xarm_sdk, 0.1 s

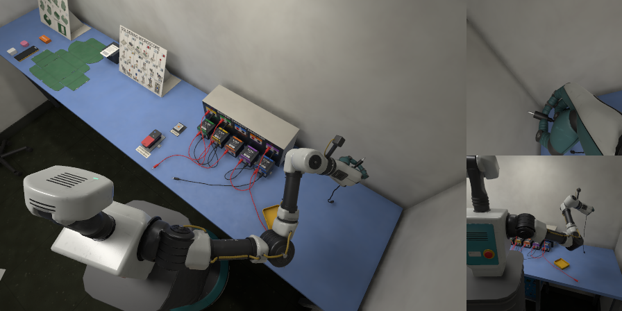R 450 -663 445, 74 -45 -50, -56 -82 -9, 1, tips 17 34 106, 19 55 108, 7 45 62, -10 43 56, -22 42 51. Base. Camera -39 -392 1207, 46 17 -87, 31 -95 -3
arm.set_servo_cartesian([450.1, -663.1, 444.6, -169.7, -59.6, -43.5])
arm.set_gripper_position(11)
arm.move_thumb(16.8, 34.0, 105.9)
arm.move_index(18.7, 55.2, 108.0)
arm.move_middle(6.5, 45.3, 62.2)
arm.move_ring(-10.0, 42.6, 55.7)
arm.move_little(-21.9, 42.0, 50.6)
base.move(0.0, 0.0, 0.0)

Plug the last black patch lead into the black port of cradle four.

arm.set_servo_cartesian([442.5, -614.6, 469.1, -173.3, -73.3, -44.1])
arm.set_gripper_position(0)
arm.move_thumb(18.8, 46.0, 98.9)
arm.move_index(22.6, 39.2, 97.1)
arm.move_middle(6.5, 44.6, 62.8)
arm.move_ring(-10.5, 42.1, 56.3)
arm.move_little(-21.2, 41.2, 51.3)
base.move(0.0, -0.2, 0.0)
